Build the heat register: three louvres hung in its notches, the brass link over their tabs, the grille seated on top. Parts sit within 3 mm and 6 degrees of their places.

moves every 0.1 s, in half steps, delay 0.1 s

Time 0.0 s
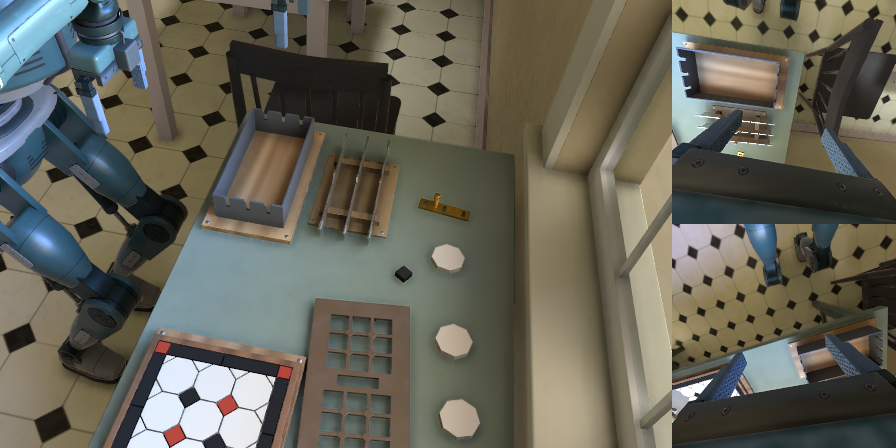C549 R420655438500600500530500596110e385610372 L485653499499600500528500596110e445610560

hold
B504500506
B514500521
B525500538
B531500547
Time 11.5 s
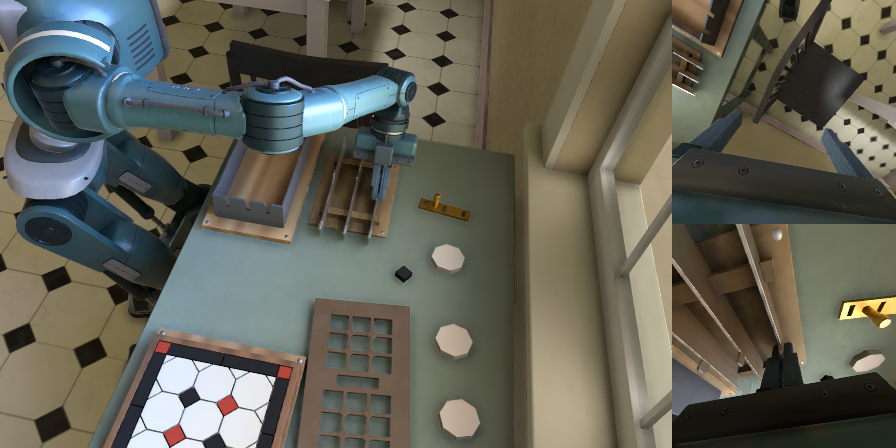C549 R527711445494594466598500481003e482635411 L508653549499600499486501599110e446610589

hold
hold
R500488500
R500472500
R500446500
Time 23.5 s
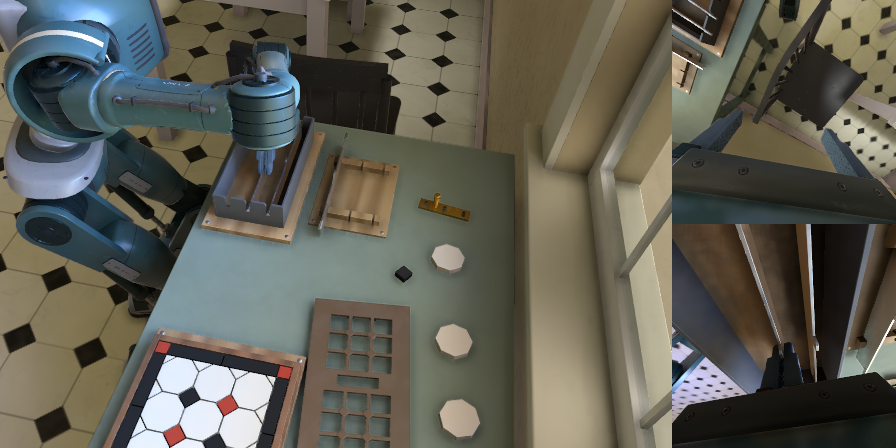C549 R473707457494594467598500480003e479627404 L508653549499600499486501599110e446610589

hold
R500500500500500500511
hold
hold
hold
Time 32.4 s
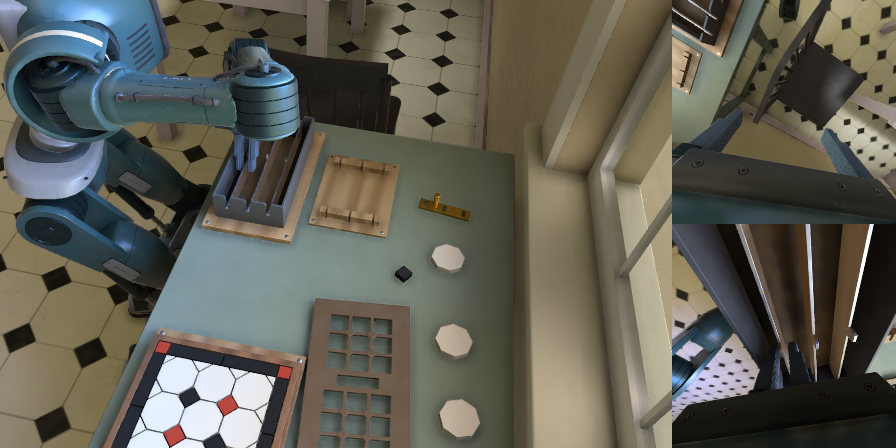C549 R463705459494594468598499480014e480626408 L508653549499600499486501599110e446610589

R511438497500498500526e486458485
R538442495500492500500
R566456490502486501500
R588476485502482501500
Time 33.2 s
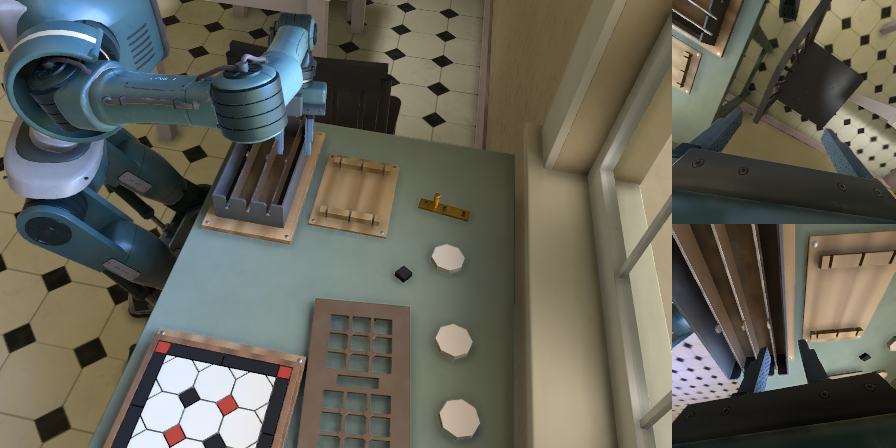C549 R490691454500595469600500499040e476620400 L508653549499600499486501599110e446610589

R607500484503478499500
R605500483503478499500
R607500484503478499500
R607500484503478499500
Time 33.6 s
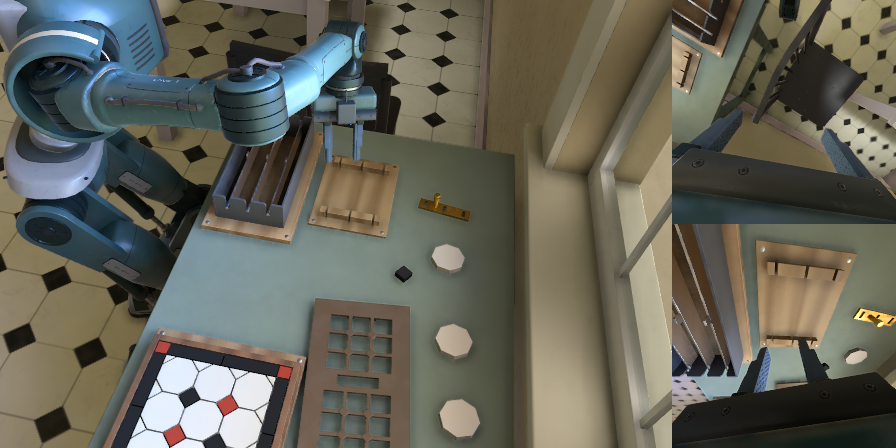C549 R512691451504596471599500514040e477622400 L508653549499600499486501599110e446610589

R607500484503478499500
R608500487503478499500
R608500487503478499500
R607504484501478498500
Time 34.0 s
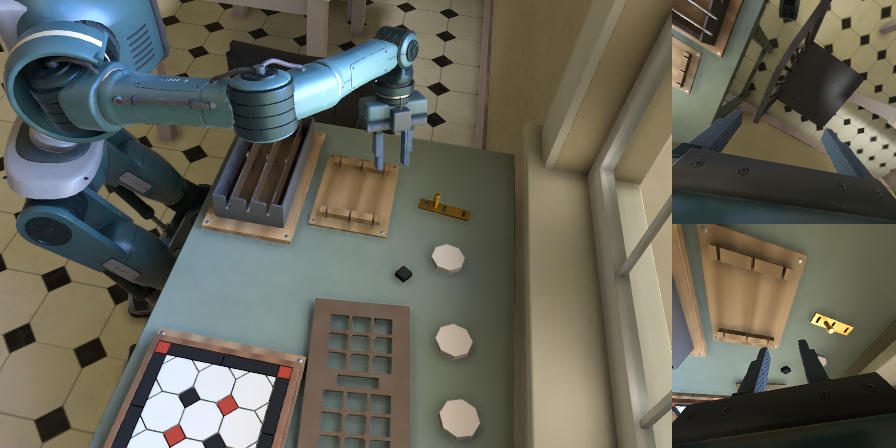C549 R535691447507596474596501529040e480625406 L508653549500600499486500599110e446610589

R603510487502478497500
R582528491501482498500
R559544495501488498500
R532546498501492498500
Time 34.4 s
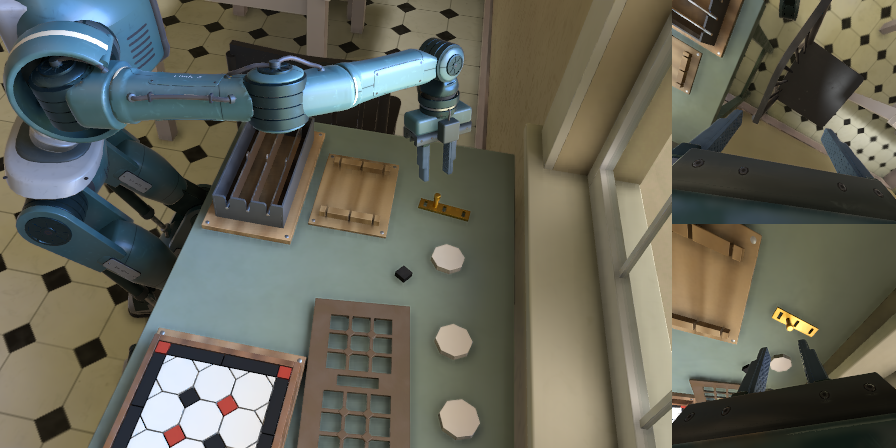C549 R554695444510596476591501542040e483632418 L508653549500600499486500599110e446610589

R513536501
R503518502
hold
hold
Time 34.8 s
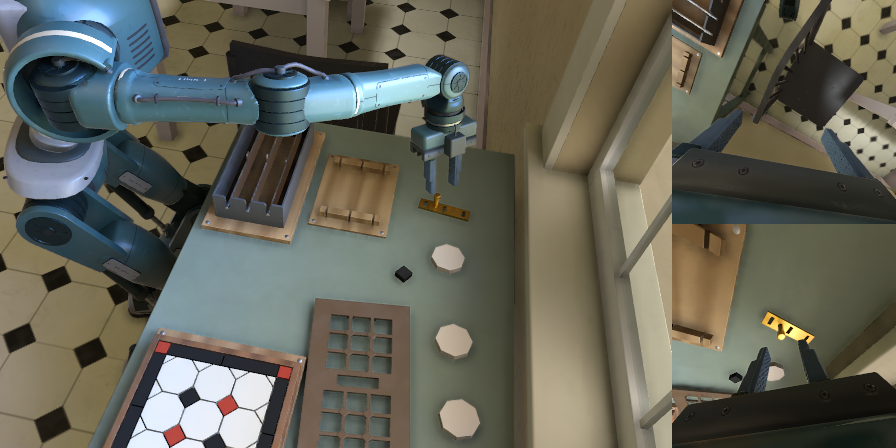C549 R557702444511597477590500544040e484637423 L508653549499600499486500599110e446610589

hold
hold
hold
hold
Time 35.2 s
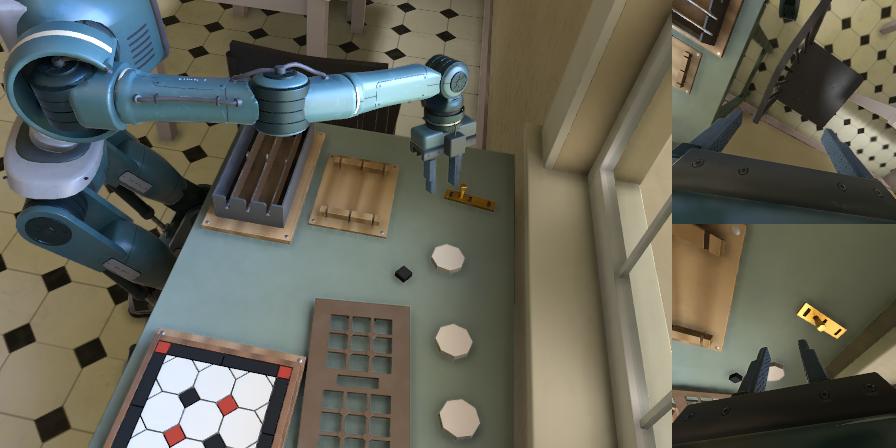C549 R557702444512597476590500544040e484637423 L508653549499600499486501599110e446610589

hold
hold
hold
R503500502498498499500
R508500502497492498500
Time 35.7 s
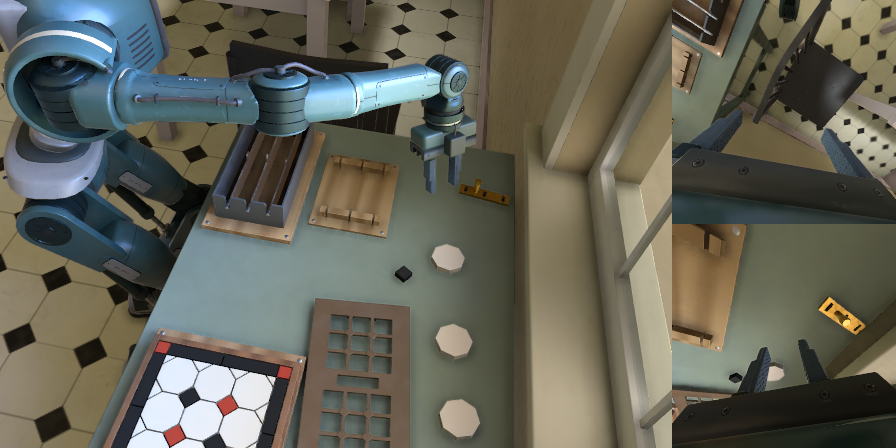C549 R557702444512597477590500544040e484637423 L508653549499600499486501599110e446610589

R515502506493486496500
R520500510491478495500
R523500512488474493500
R529500510486470492500
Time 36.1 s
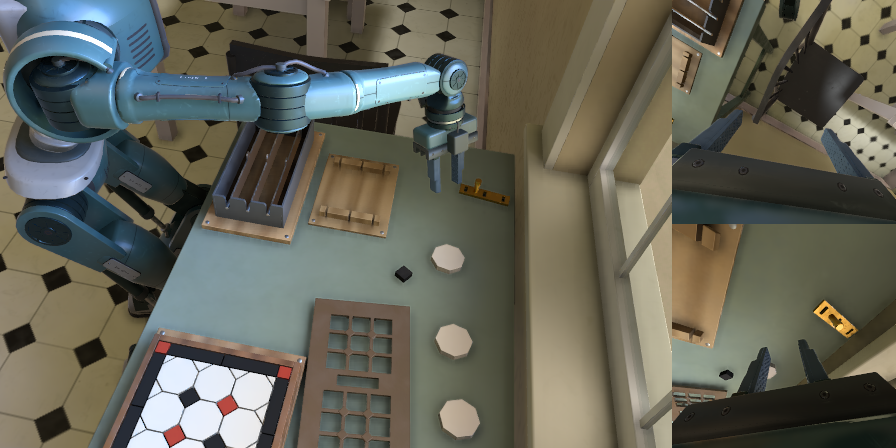C549 R559702445516595474585500553040e484637426 L508653549499600499486500599110e446610589

R530500513487468490500
R530500513488470488500
R531498514489470487500
R530500513489470487500
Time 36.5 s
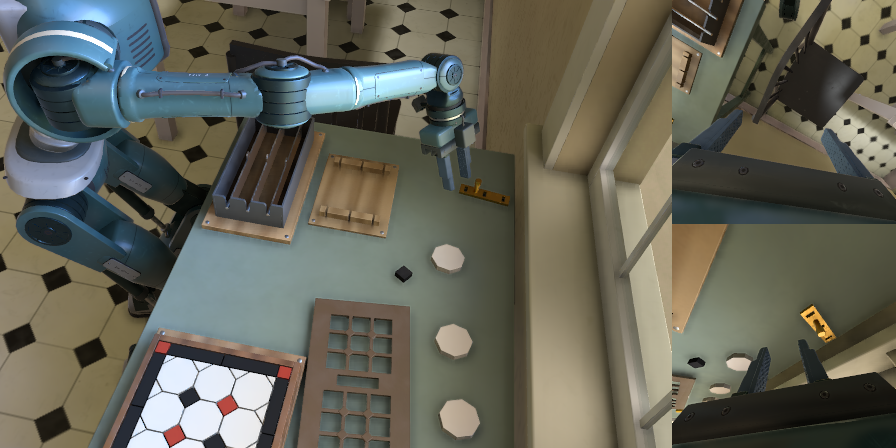C549 R565702448529591470571500570040e484638429 L508653549499600499486500599110e446610589

R527500514490472489500
R523498512492476490500
R518498509495482492500
R511500504497488493500
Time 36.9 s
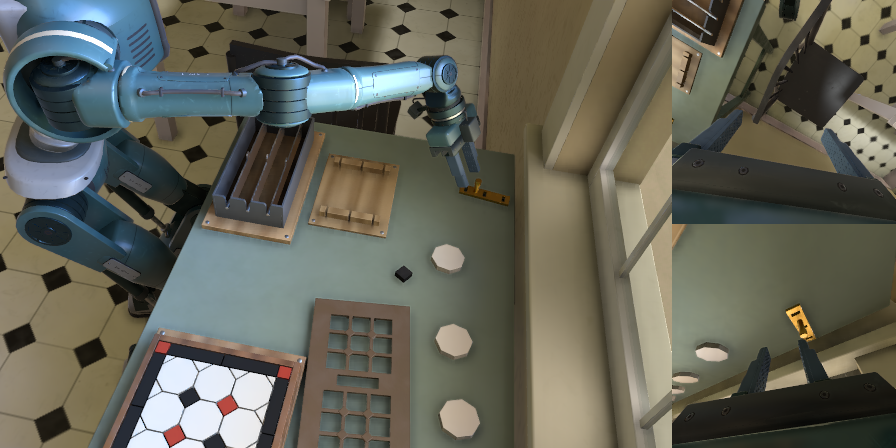C549 R571702451542586471555500583040e484638429 L508653549499600499486501599110e446610589

hold
hold
hold
hold
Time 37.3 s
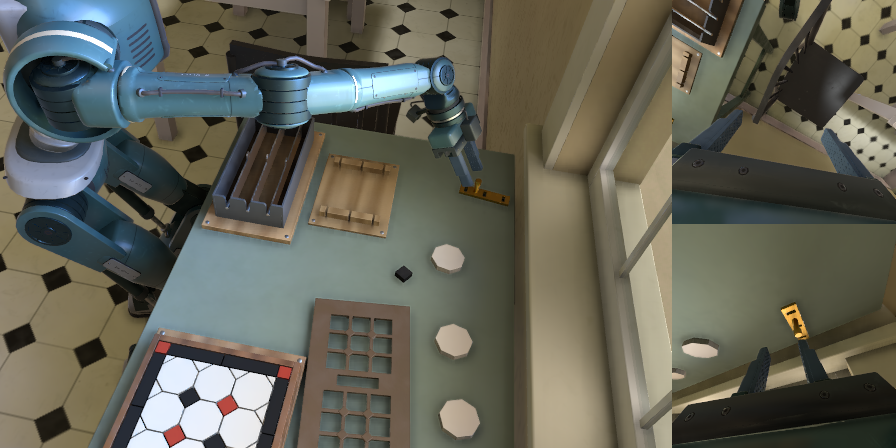C549 R573702451546584473551500586040e484638428 L508653549499600499486501599110e446610589

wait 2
Re502510497
Re500522493 Le500500500
R500500500e498528492
Re498532492
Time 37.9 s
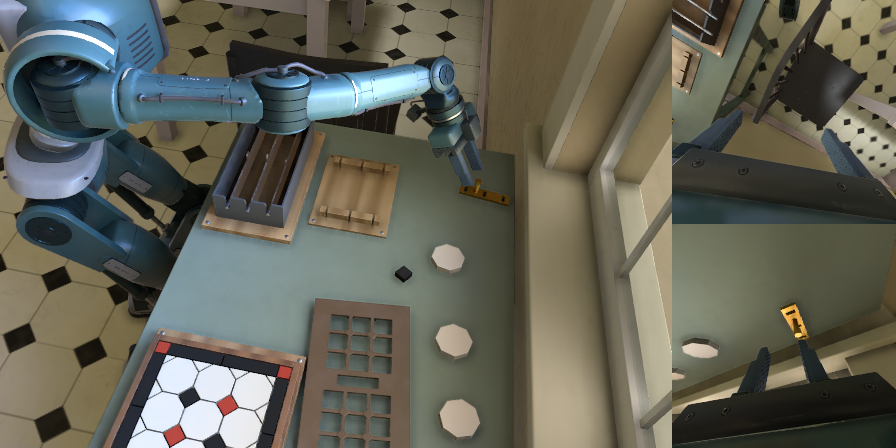C549 R573702452546584473551500586040e484640428 L508653549499600499486501599110e446610589

Re497530493
Re496530495
R502498501e498528503
Re495532504
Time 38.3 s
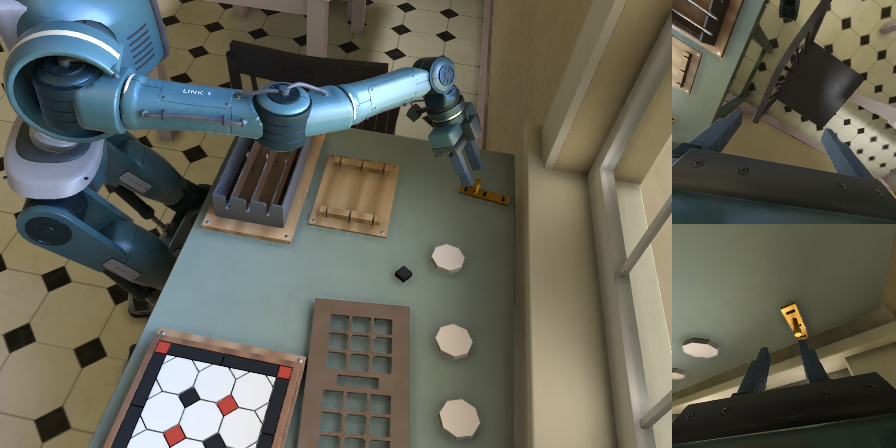C549 R573701451546584473551500586040e484646426 L508653549499600499486501599110e446610589

Re495528504
R500500500e493528503
Re494526506
R505500503
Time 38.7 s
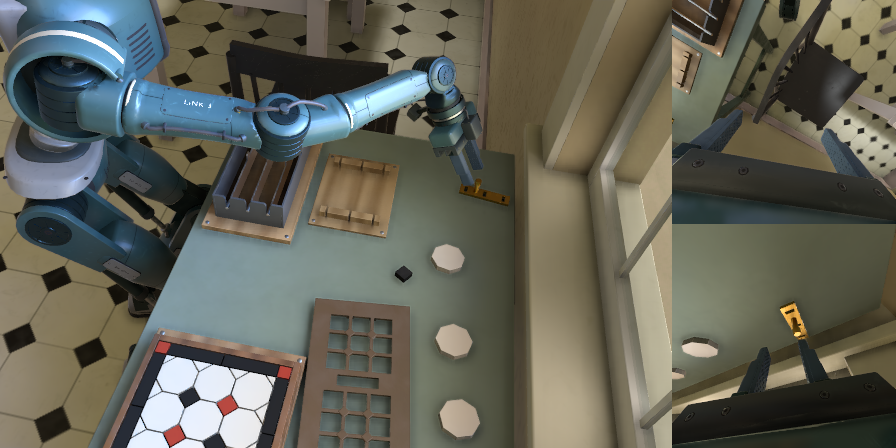C549 R573701451546585473551500586040e483653427 L508653549499600499486501599110e446610589

R518498509501498498500
R527496514
R523496512
R519498511
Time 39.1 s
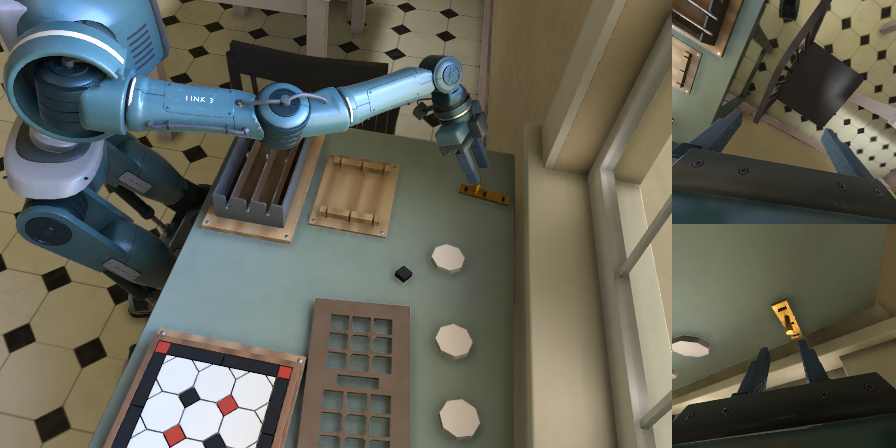C549 R576701453546585473550500586040e483652434 L508653549499600499486500599110e446610589

R516498507e489466589
Re483462588
hold
R501500498498500499500
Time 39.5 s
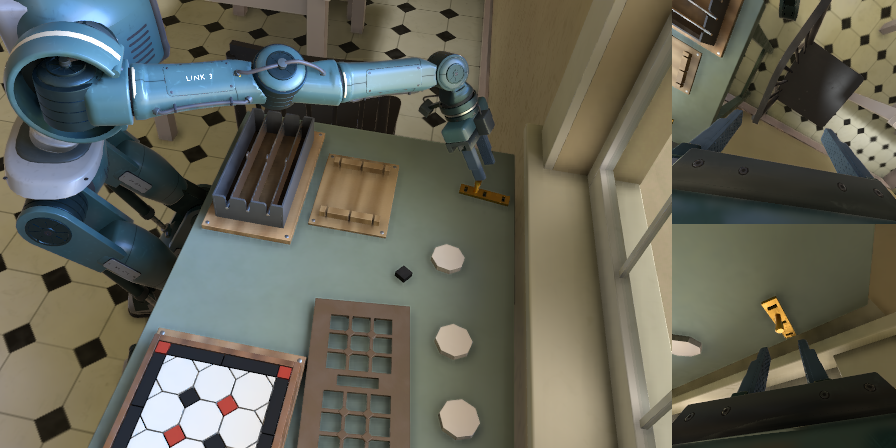C549 R578701455546585473550500587040e481646450 L508653549499600499486501599110e446610589

R501500498
hold
hold
hold
R503502502500496500500e505512475
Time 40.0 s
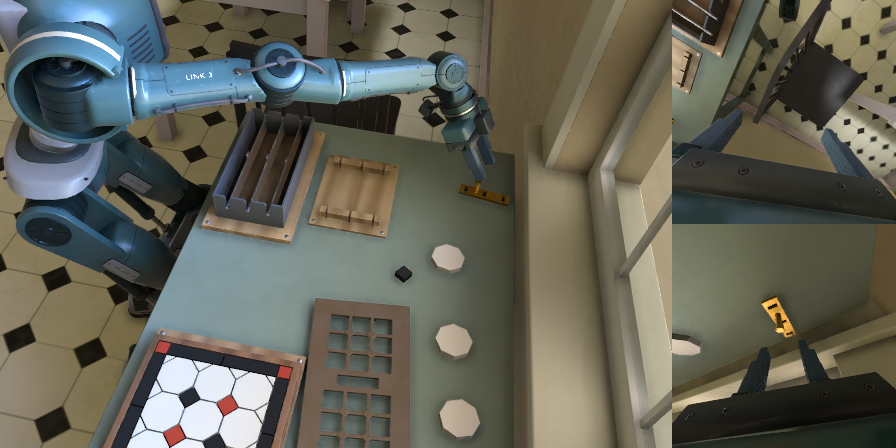C549 R578701455546584473550500587040e481645451 L508653549499600499486501599110e446610589

R503504502499492497500e514528441
R502512501499484497500
R500518500498476496500
R499522502498472496500
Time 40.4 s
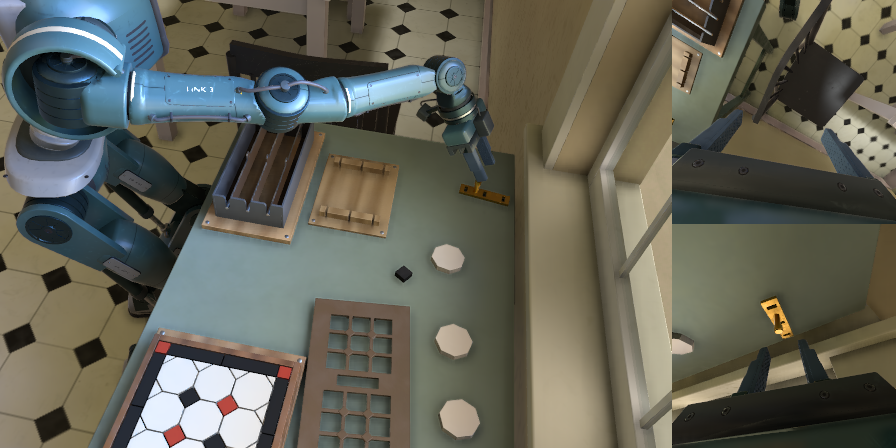C549 R579703455550583477543500590040e482650441 L508653549499600499486501599110e446609589

R499524502498472496500
R499528502498476496500
R499530502499484497500
R501530503
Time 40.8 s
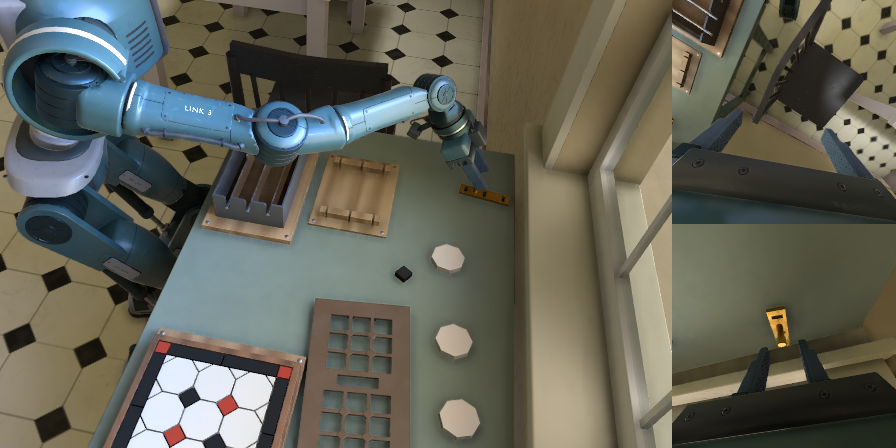C549 R579708455556582485525501597040e482658429 L508653549499600499486501599110e446609589

R500526500
R500516500
hold
hold
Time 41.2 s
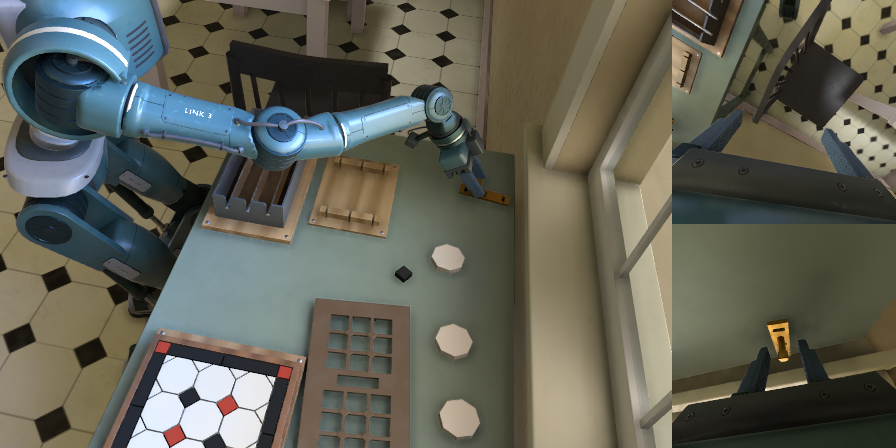C549 R579712455556581486524500597040e481660429 L508653549499600499486501599110e446609589

R500500500500500500460
hold
hold
hold
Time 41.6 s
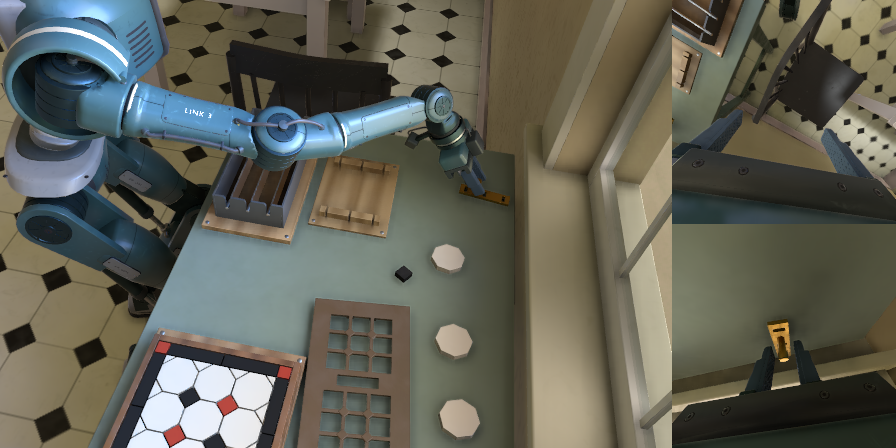C549 R579712455556581486524500597024e481660429 L508653549499600499486501599110e446609589

hold
hold
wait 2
R500486500
R500468500
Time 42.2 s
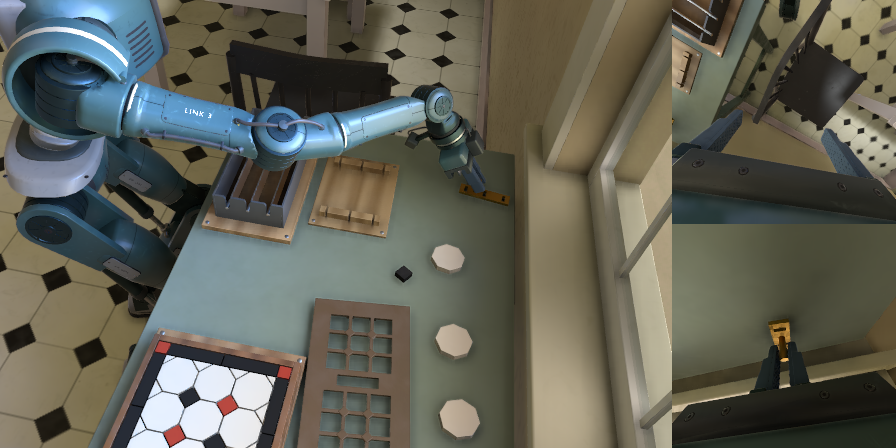C549 R579712455556581486524500597013e481660429 L508653549499600499486501599110e446609589

R502438501
R499414502
R493412500501504498500
R485424498500512500500
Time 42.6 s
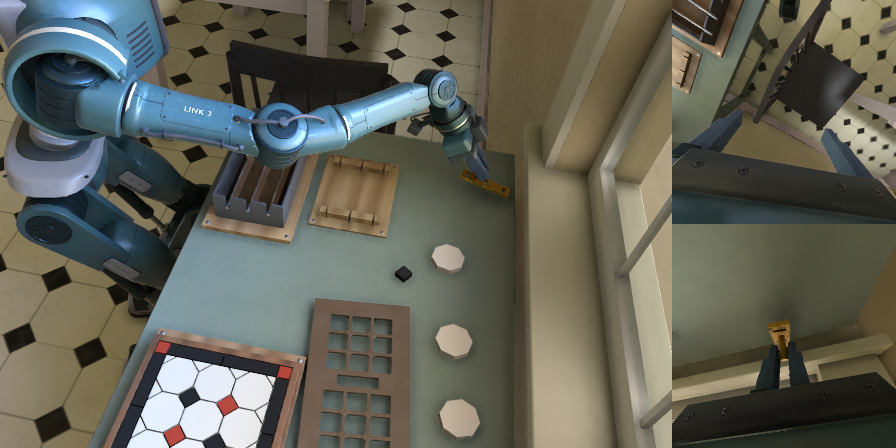C549 R579701455556582486524500597013e482656427 L508653549499600499486501599110e446609589

R473446498500522500500
R464462497498530499500
R458478496500536500500e502488497
R457486498500538500500
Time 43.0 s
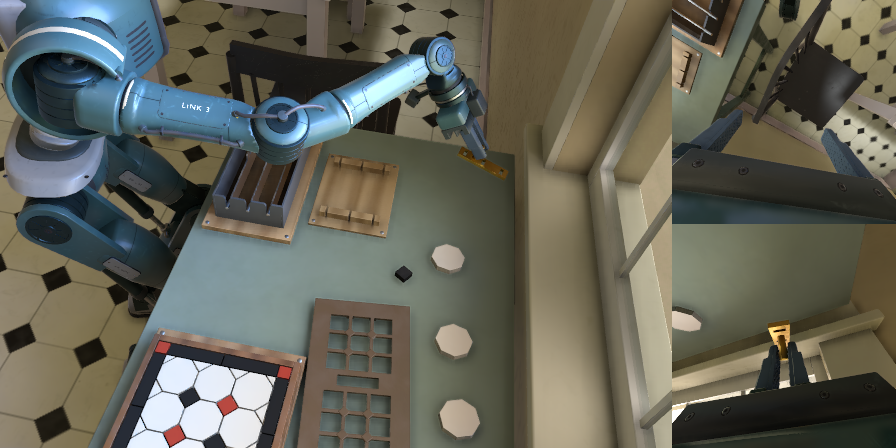C549 R574689455554581478538500593012e483651424 L508653549499600499486501599110e446609589

R454494498500538500500
R454500498500538500500e503492507
R454500498500538500500e505484508
R454498498500538500500e503480507
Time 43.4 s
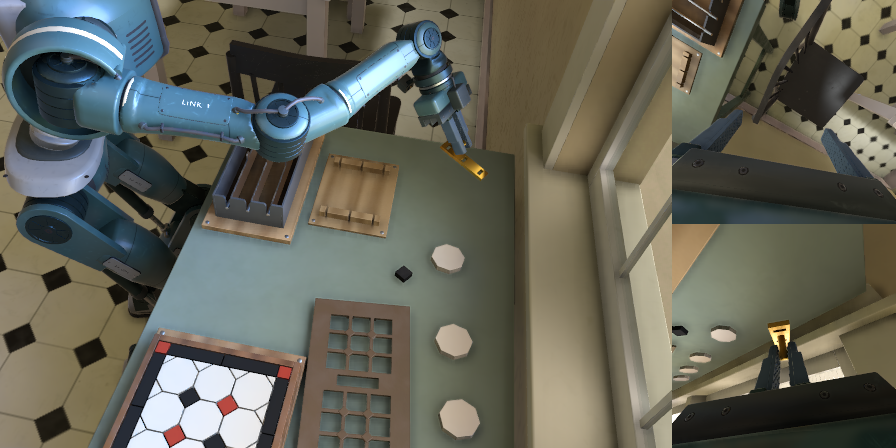C549 R565688454546581464562500579012e483650425 L508653549499600499486500599110e446609589

R453498500500538500500e501476505
R453500497500540500500e502480508
R454500498500540500500e501482510
R453498500500538500500e501488510
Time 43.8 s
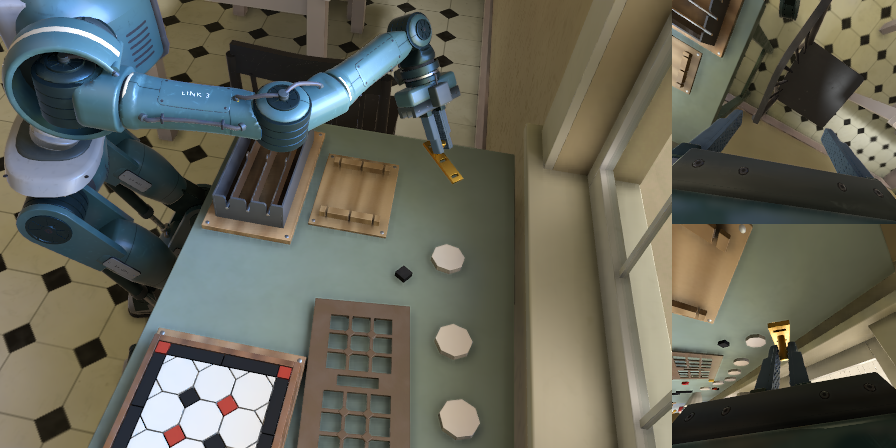C549 R555687454534581452582500558012e484645426 L508653549499600499486500599110e446609589

R453498500500538500500e501488510
R453498500500538500500e500478507
R453498500500538500500e502476508
R452498502500538500500e502478508
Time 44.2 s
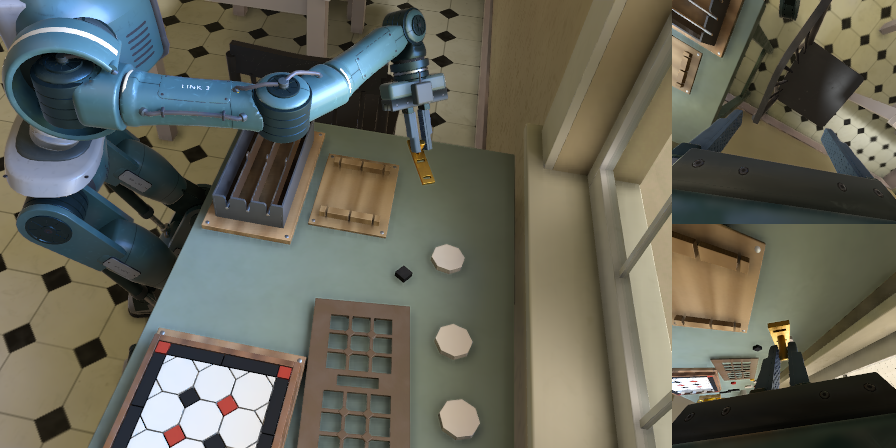C549 R545687454519581445595500533012e484642428 L508653549499600499486500599110e446609589

R452500502499538502500e500480507
R452500502499538502500e500478504 Le500500500
R452498502500538500500e500480500 Le500500500
R452498502500538500500e500478500
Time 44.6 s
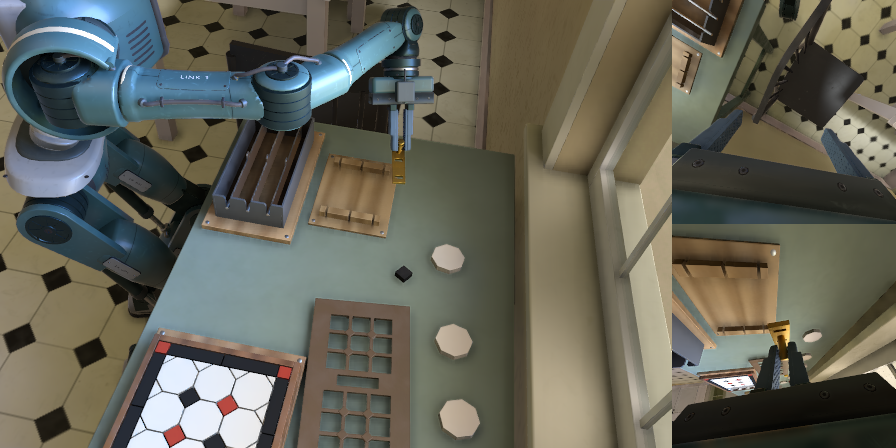C549 R535688454503581442600500505012e484638429 L508653549499600499486500599110e446609589

R452498502500538500500e499476497
R453498505500538500500e498474496
R453498505500538500500e499478495
R453498505500540500500e498480492
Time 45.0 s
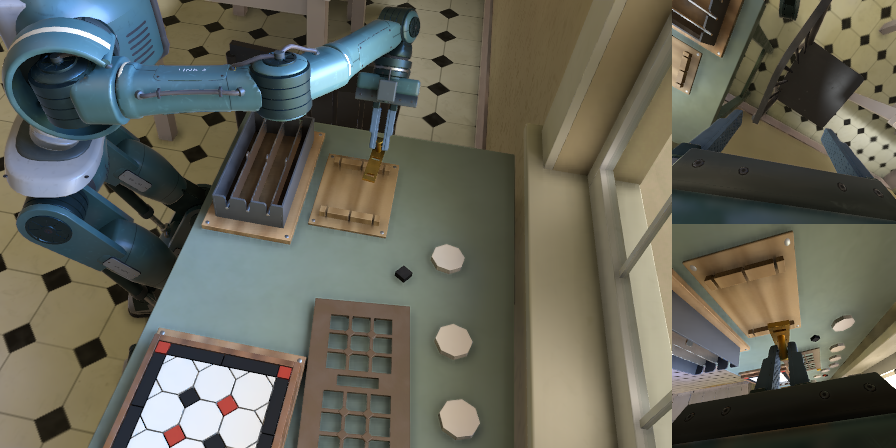C549 R525688454487581443597500477012e484633428 L508653549499600499486500599110e446609589

R453498505500540500500e498486487
R454498503500538500500e498480485
R453498505499538502500e497474489
R454498507499538502500e494470487
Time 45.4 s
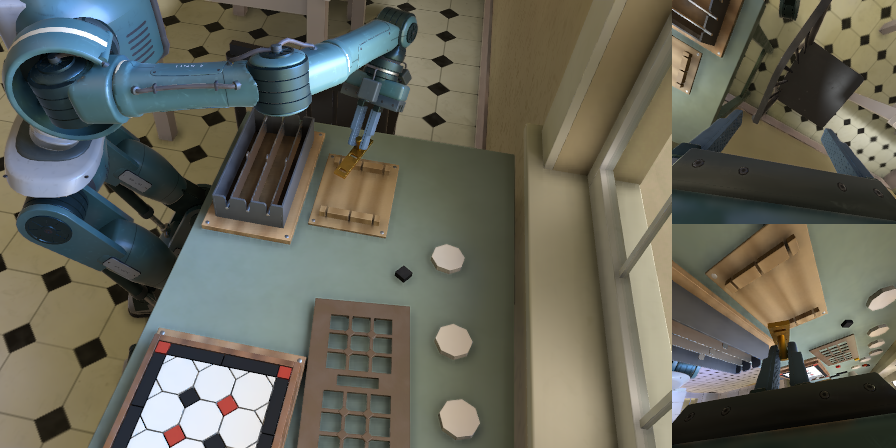C549 R515687455471581449587500451012e484629425 L508653549499600499486501599110e446609589

R454498507500538500500e492468482
R455498506500538500500e493474477
R455498506500538500500e494486471
R456498507502538501500e495496465
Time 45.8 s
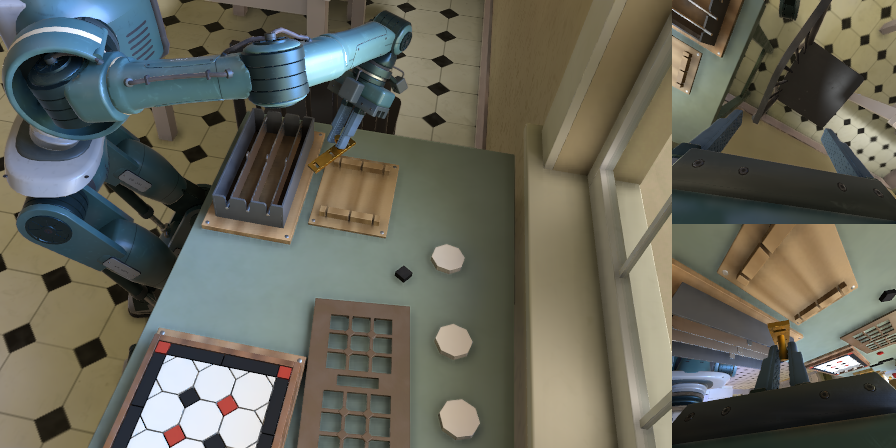C549 R505687457458581459570500428012e482623422 L508653549499600499486501599110e446609589

R455498508502538501500e495498465
R455498508499538502500e492496463
R455498508499538502500e490496462
R456498507500538500500
